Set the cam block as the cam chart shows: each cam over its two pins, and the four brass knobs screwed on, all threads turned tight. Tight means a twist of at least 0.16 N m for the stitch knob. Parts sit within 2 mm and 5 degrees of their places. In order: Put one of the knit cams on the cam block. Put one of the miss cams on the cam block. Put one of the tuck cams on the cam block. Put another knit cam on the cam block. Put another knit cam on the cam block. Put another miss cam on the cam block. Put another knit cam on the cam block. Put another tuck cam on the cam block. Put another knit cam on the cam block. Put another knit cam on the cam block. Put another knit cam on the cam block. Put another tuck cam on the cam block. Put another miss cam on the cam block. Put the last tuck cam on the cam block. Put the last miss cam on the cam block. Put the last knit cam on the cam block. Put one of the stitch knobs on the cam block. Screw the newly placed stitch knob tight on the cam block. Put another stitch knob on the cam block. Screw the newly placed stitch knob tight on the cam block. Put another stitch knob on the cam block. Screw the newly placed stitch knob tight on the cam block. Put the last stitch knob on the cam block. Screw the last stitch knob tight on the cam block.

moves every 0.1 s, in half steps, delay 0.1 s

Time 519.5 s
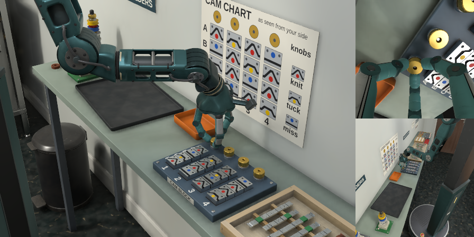C530 R523670517500600501413500450019t500481651i517510652m488507650e444601501

R503500496499520498500i471482479m520488487
Rt500522488i471481479
Ri472481479
R499500498498502501500i473482479m522487485
R499500498498510501500i473482479
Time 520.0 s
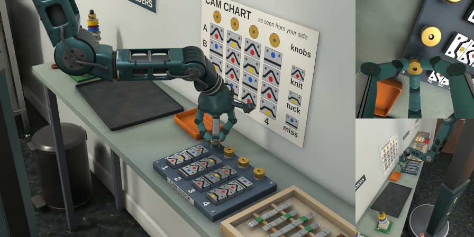C530 R523670516500600500411500454019t500481651i516509651m486508651e443601502

R499500498498520501500i473481480
R499500498500526500500i473481480
R499500498500524500500i474481480
R499500498500516500500i474481480m522486485
Ri474481480m522486485
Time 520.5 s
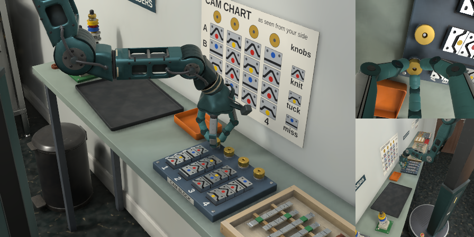C530 R524670516500600500405500469019t500481651i516509651m485508651e442602502

Ri474481480m522486485
Ri474481480m522485485
Ri474481480m522485485
Ri474481479m522485485
Rt500513494i485488490m513491493
Rt500501500i498499500m501499500
R498498501t500499500i501500500m499500500
Rt500499500i501501500m499501500
Rt500499499i501501499m499501499
Rt500498499i501501499m498501499
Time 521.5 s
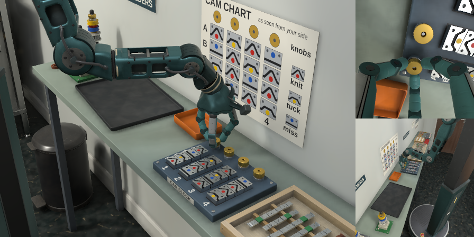C530 R523669516500600500405500470024t500479652i518510652m484509651e442602502

Rt500491500i508505500m492505501
Rt500484501i513507501m486508502
R499496498t500482501i516509501m483510501
R502488499t500487501i513508501m486508501
R502480499i508505500m491505500
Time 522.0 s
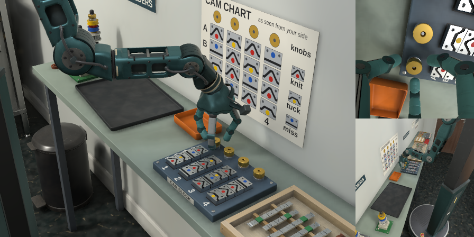C530 R523669516500600500404500471062t500459652i533519653m467519652e442602502

R500472500
R495468503500498500500t500499500
R484468508500494500500
R474472515499488503500
R463476520499482503500
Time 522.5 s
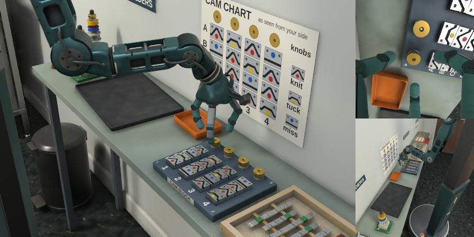C530 R521661517500600500405500468070t500457653i537522652m463521652e438602502

R454476524499476503500
R447478528500472500500
R445480529500470500500
R440484528501468502500
R439486529501468502500
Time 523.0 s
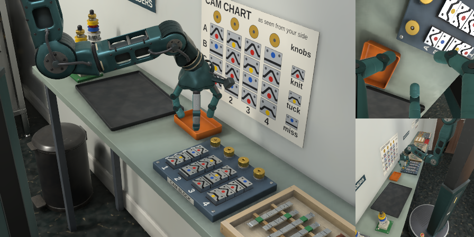C530 R506655525499600499418499443070t500457653i537522652m463521652e428604501

R440488528501468502500
R444488527501468502500
R449490524502470499500
R457492521502474499500
R464494517503480501500
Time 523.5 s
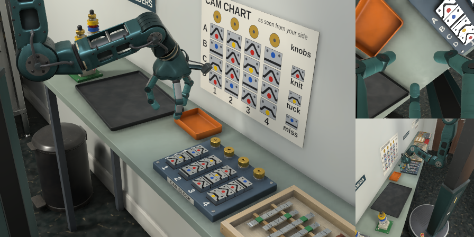C530 R493652531500600499435500424070t500457653i537522652m463521652e418604498

R475496512501486502500
hold
hold
hold
hold
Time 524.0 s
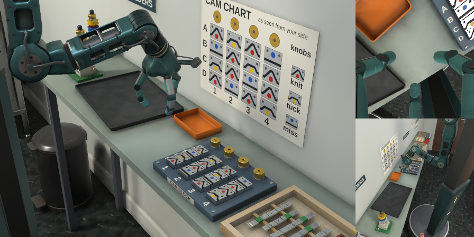C530 R489652533500600500442500419070t500457653i537522652m463521652e417604498

hold
hold
hold
hold
hold
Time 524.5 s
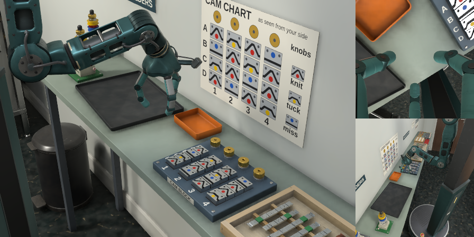C530 R489652533500600500442500419070t500457653i537522652m463521652e417604498

hold
hold
hold
hold
hold
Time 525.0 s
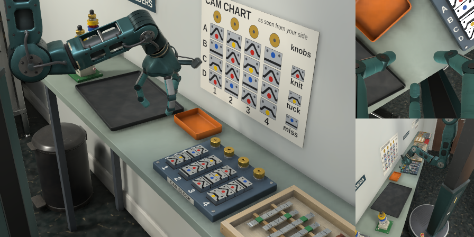C530 R489652533500600500442500419070t500457653i537522652m463521652e417604498

done
